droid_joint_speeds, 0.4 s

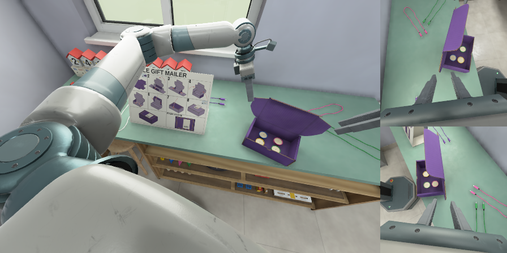R joints 84 50 -82 85 104 -78 -41, 683 -286 1005, 6 40 -92, 96 -26 -6, 43. L joints 84 32 -81 92 92 -73 -10, 676 65 1006, 9 -39 -91, -93 -36 6, 46. Torso joints 736. Base. Head 31 54. Camera 119 38 1451, 49 30 -82, 52 -85 0

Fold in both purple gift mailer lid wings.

[0.00, -0.05, 0.01, -0.07, 0.02, -0.03, -0.09, 0.66, -0.01, -0.07, 0.04, -0.20, 0.10, -0.07, -0.36, 0.66, 0.000, 0.000, 0.000, 0.000, 0.00, 0.00]
